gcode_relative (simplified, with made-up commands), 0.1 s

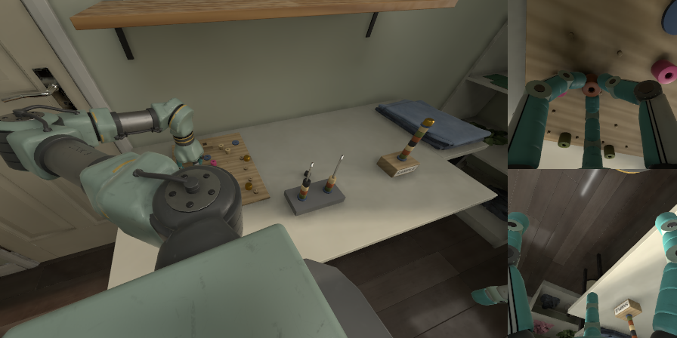R 451 -34 227, 0 0 -100, 0 100 0, 142, tips 0 -82 147, 71 41 147, -71 41 147. L 41 604 31, 0 0 -100, 70 71 0, 17, tips 0 15 146, 15 -8 146, -15 -9 146. Base. Head 67 46. Camera 54 77 551, 27 64 -72, 92 -38 0

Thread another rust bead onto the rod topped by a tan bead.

T2 G91 G1 X3.3 Y-1.8 Z11.0 A0.0 B0.0 C0.0 S2.5
